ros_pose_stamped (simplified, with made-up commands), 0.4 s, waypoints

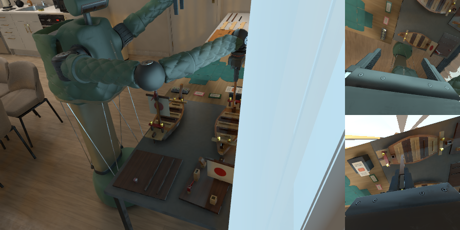R 866 92 314, 0 0 -100, 2 -100 0, 11. L 524 199 622, 0 0 -100, 14 -99 0, 110. Camera 1043 -1044 907, -36 73 -58, 92 39 -8
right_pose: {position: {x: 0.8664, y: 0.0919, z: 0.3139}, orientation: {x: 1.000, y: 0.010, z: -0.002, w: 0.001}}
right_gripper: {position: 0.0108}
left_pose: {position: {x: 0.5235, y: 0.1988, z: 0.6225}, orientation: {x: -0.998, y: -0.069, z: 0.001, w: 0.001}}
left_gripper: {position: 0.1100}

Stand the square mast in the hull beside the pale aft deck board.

right_pose: {position: {x: 0.8620, y: 0.1505, z: 0.2858}, orientation: {x: 1.000, y: 0.011, z: -0.002, w: 0.001}}
right_gripper: {position: 0.0000}
left_pose: {position: {x: 0.5235, y: 0.1987, z: 0.6224}, orientation: {x: -0.998, y: -0.069, z: 0.001, w: 0.000}}
